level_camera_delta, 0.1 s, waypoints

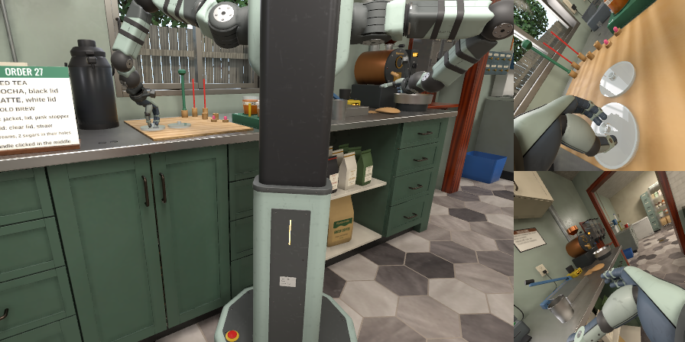R 538 39 1262, -53 18 83, 84 0 54, 81, tips 13 -16 101, 18 94 102, 3 95 103, -11 95 99. L -417 189 1213, 1 100 1, -21 1 -98, 27, tips 13 -19 105, 20 -59 105, 5 -59 105, -8 -34 56. Base. Camera 1131, 0 30 95, 100 -1 0

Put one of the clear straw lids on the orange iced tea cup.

R501500500500500500499t500500500i500501499m500500500r500500500 L500504500500500501499t500500500i500499500m500500500r499500500 B500500500
